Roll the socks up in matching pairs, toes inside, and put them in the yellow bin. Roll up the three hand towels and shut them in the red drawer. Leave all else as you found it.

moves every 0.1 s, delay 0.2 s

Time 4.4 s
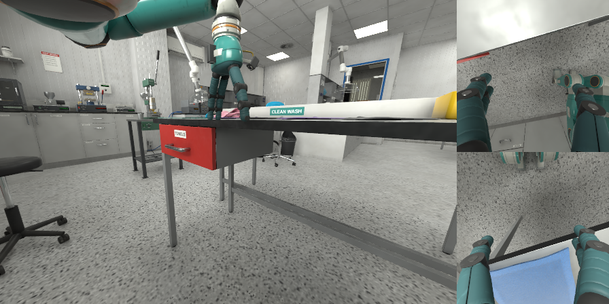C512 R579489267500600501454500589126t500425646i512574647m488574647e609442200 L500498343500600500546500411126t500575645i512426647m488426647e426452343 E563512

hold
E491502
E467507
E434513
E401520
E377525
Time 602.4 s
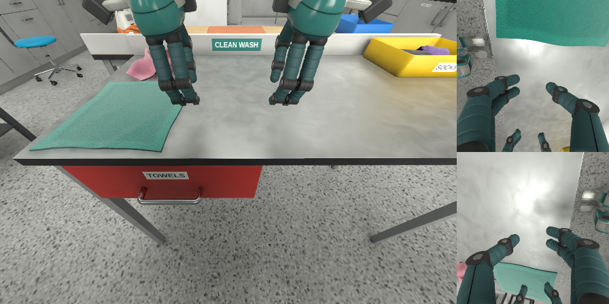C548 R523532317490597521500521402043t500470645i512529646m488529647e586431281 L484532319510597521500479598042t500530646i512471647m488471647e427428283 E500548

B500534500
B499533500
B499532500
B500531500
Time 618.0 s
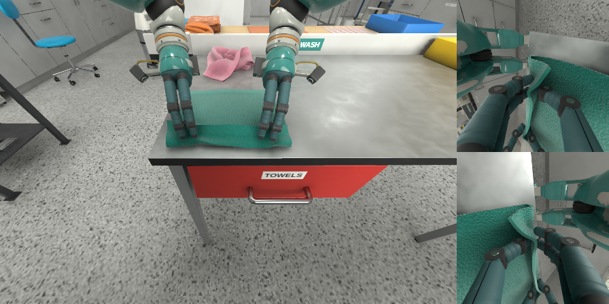C548 R520551310484574435494433426000t500492646i512509649m488509649e560477288 L480551312515575435494566575000t500508646i512494648m488493649e442478289 E500548

R500498505514499499500t500486501i500513500m500514500 L500498503513501501500t500515500i500485500m500485499
R500499505514499499500t500493500i500507500m500507500 L500498504514501501500t500507500i500492500m500492500e484477500
R500499505514498499500 L500499504514501501500e486477500
R500499505513498499500 L500500504513501500500e488480499
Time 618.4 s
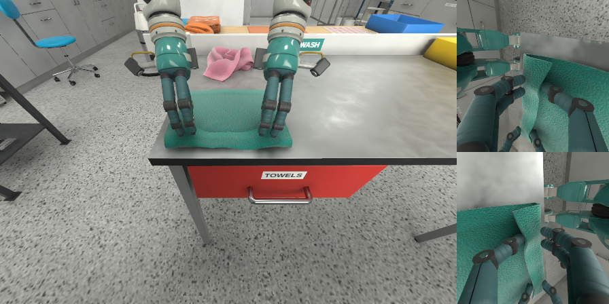C548 R520550312487586451494450413028t500477646i512521646m488522647e569467289 L480551314513586451495550586028t500523645i512479646m488478646e432468290 E500548

R500501504513499499500 L500501504513502500500e489483499
R500500505514499500500 L500499505514502501500e491483498
R500501504514498500500 L501501503514501501500e492484497
R500501503514499500500 L500501502514501500500
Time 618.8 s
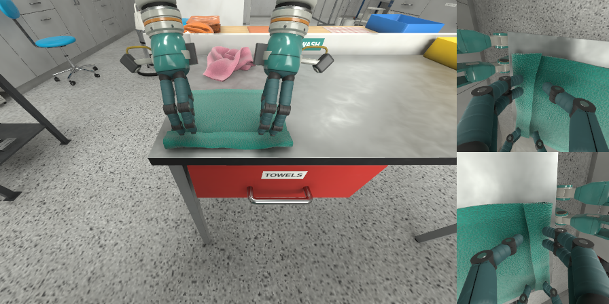C548 R520550315489595469496469405030t500476646i512523647m488523647e574459289 L480550316511595469497531595030t500524645i512477646m488477647e427459290 E500548

R499502502513499499500 L500502501513501500500
R499502502512498499500 L500503501512501500500
R500501502508498500500 L501501502507502500500
R500500502 L500500502503501500500
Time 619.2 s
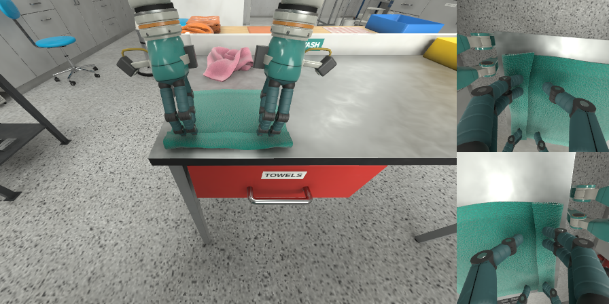C548 R520551316490599489498489401030t500476646i512523647m488523647e577453288 L480551318511599489498511599030t500524645i512477646m488477647e423452289 E500548

R500497501504499500500 L500497501504501500500
R500493499507500500500 L500493499506500500500e501484498
R500491498508500500500 L500491498508500500500
R500492498507500500500 L500492497507500500500
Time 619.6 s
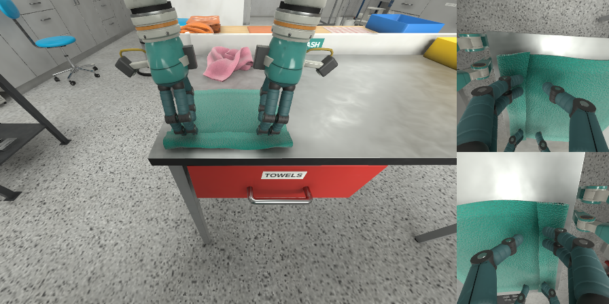C548 R520550317490599497500497400030t500476646i512523647m488523647e578450288 L480551318511599497500503600030t500524645i512477646m488477647e423450288 E500548

R500496498504500500500 L500496498504500500500
hold
hold
hold
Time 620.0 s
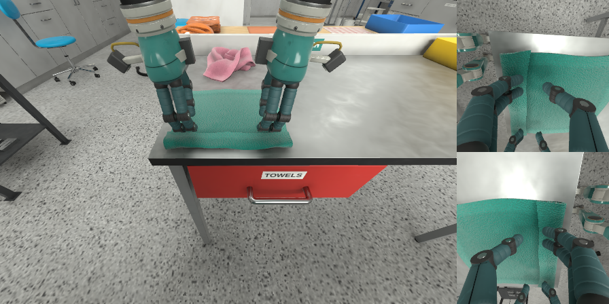C548 R520548316489599505500505400030t500476646i512523647m488523647e578444287 L480548318511599505500495600030t500524645i512477646m488477647e423443287 E500548

R500498496502500500500t500496500i500504500m500504500 L500497496502500500500t500505500i500495500m500495500
R500496492505500500500t500488500i500512500m500513500 L500496491505500500500t500513500i500487500m500487500
R499494487507500500500t500486500i500514500m500515500 L500495486507500501500t500514500i500486500m500486500
R500495483509500500500 L499496482508500501500m500489500
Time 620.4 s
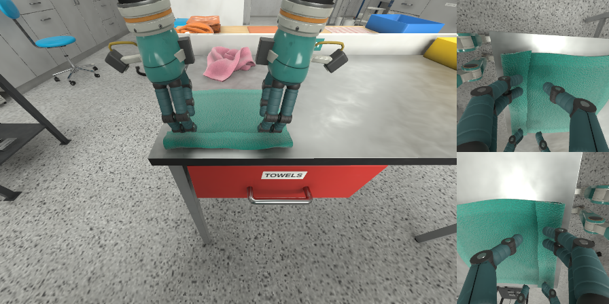C548 R520547315490599507500507400034t500474646i512525647m488524647e578443286 L480547317511599507500493600035t500527645i512475646m488475647e423442287 E500548

R500497482510500500500 L500497480509500500500
R500500481510500500500i500503500 L500500480510500500500
R500504480512500499500 L499504480512500500500
R499507480514500500500 L499508480514500500500
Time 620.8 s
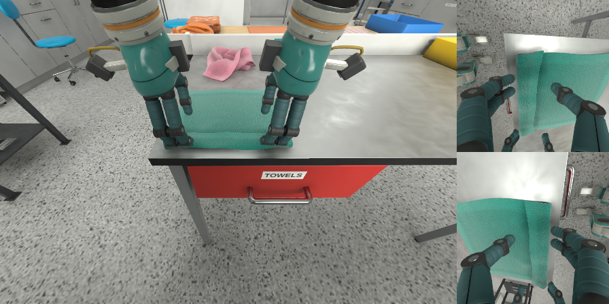C548 R520546308490597520500520402058t500462646i512537647m488538647e578437285 L480546309510597520501479598059t500539645i512463646m488463647e424435285 E500548

R499510484516500501500 L500510483515499500500
R499512489516501501500 L501512489516499500500
R499514494516501500500 L501514495516500500500
R499516498516500500500 L501517498516500500500
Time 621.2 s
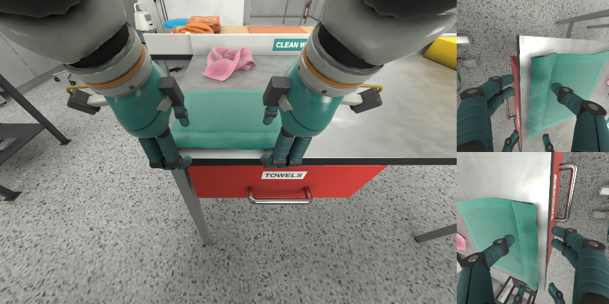C548 R520549300490591540500540408060t500461646i512538647m488538647e578442286 L480549302510591540500460592060t500539645i512462646m488462647e424440287 E500548

R499518500514500500500 L500518500514500500500
R500518500512500500500 L500518500511500500500
R500514500508500500500 L500515501508500500500
R500511499505500500500 L500511500505500500500
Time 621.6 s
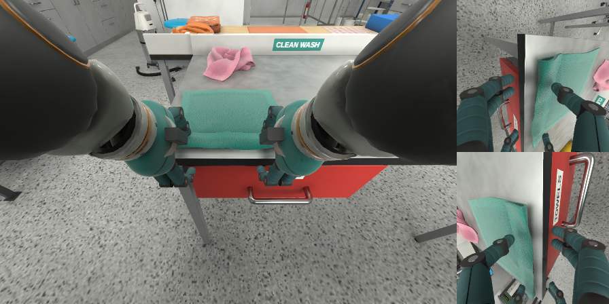C548 R520555300490582557500557418060t500461646i512538647m488538647e575456289 L480555301510581557500442582060t500539645i512462646m488462647e426455289 E500548

hold
R500502500 L500502500
hold
hold
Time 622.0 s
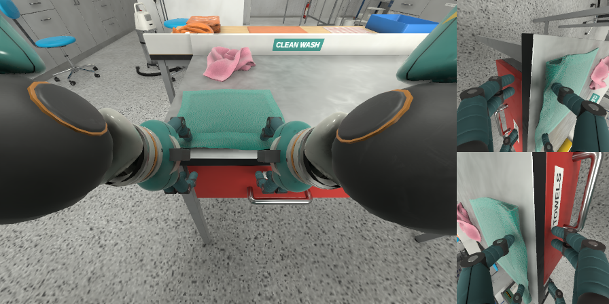C548 R520560300490576564500564423060t500461646i512538647m488538647e572464289 L480560301510576564500436577060t500539645i512462646m488462647e428463290 E500548

R500500495502500500500t500504500i500496500m500496500 L500500495502500500500t500496500i500504500m500504500
R500500491503500500500t500505500i500495500m500495500 L500500491503500500500t500495500i500505500m500505500e506506501
R500499489503500500500t500505500i500495500m500495500 L500500489504500500500m500505500
R500498490504500500500t500505500i500495500m500495500 L500498490504500500500t500495500i500505500m500505500
R500499491504500500500t500505500i500495500m500495500 L500499492503500500500t500495500i500505500m500505500
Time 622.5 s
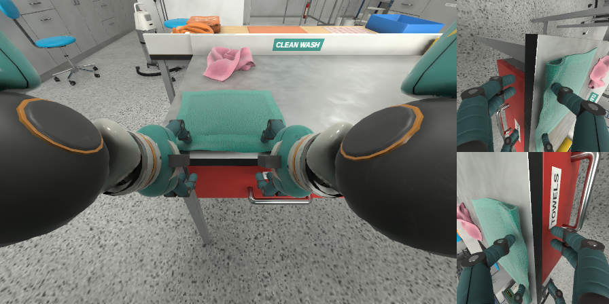C548 R520560298490575566500566425055t500463646i512535647m488536647e572466289 L481560299510575566500434575056t500538645i512465646m488464647e429464290 E500548

R500499493503500500500t500505500i500495500m500495500 L500499494503500500500t500495500i500505500m500505500
R500499495503500500500t500506500i500495500m500495500 L500499495503500500500t500495500i500505500m500505500
R500499497503500500500t500506500i500495500m500494500 L500499497503500500500t500495500i500505500m500506500
R500499499503500500500t500506500i500495500m500494500 L500499500504500500500t500495500i500505500m500505500
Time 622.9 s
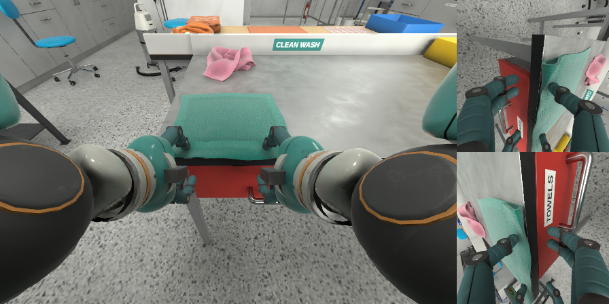C548 R520559294490571570500570428045t500468646i512530647m488530647e570469289 L481559296510571570500430572046t500533645i512470646m488470647e431468290 E500548

R500499501504500500500t500506500i500495500m500494500 L500499501504500500500t500495500i500505500m500505500
R500499501504500500500t500506500i500495500m500494500 L500499501503500500500t500495500i500505500m500506500
R500498501503500500500t500506500i500495500m500494500 L499498501503500500500t500495500i500505500m500506500
R500498502502500500500t500506500i500495500m500494500 L500498502503500500500t500495500i500505500m500506500
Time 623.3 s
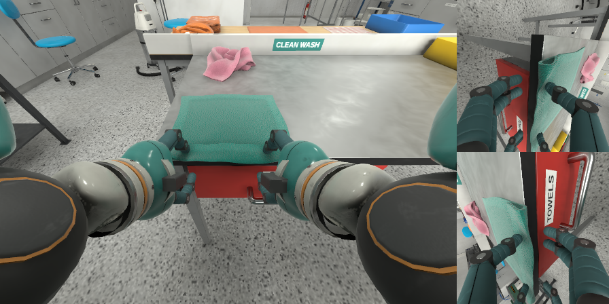C548 R520558294490568573500573432032t500475646i512524647m488524647e569472289 L481559295511567573500426568035t500528646i512476646m488476647e432470290 E500548

R500498502502500500500t500506500i500495500m500494500 L500499502502500500500t500495500i500505500m500506500
R500498501502500500500t500507500i500495500m500494500 L500498501t500495500i500505500m500506500
R500498500t500507499i500495500m500494500e496498501 L500498501501500500500t500495500i500505500m500506500
R500497500t500507499i500495500m500494500 L500497500t500494500i500505500m500506500
